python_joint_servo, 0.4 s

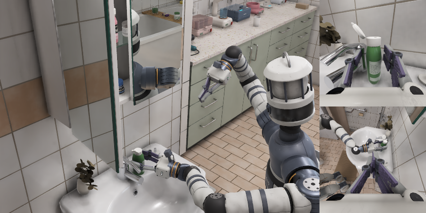R joints 150 85 105 123 123 80 -1, 321 -242 289, 58 55 -60, 75 -65 14, 0. L joints 99 4 74 86 -19 64 110, 586 -124 73, 92 -38 5, -38 -93 0, 58. Torso joints 404. Camera 522 1049 999, -2 -86 -50, -100 2 0
right.servo_j([2.620, 1.491, 1.828, 2.144, 2.145, 1.400, -0.019])
right.gripper.move(0.000)
left.servo_j([1.734, 0.075, 1.290, 1.506, -0.339, 1.123, 1.928])
left.gripper.move(0.058)
torso.move(0.404)

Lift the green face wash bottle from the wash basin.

left.gripper.move(0.018)
